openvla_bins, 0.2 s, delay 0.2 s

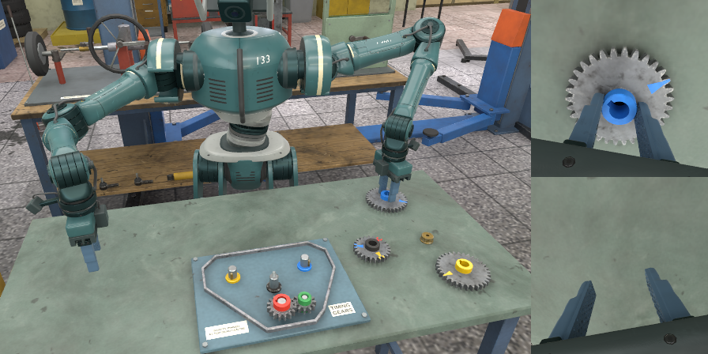R -362 165 910, 1 86 51, -27 -49 83, 56. L 352 48 1247, 0 85 53, 38 49 -79, 35. Base. Camera 1572, -1 -85 -52

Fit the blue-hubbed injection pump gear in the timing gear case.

128 128 128 128 128 128 130 128 117 121 128 142 137 0 128 128 128
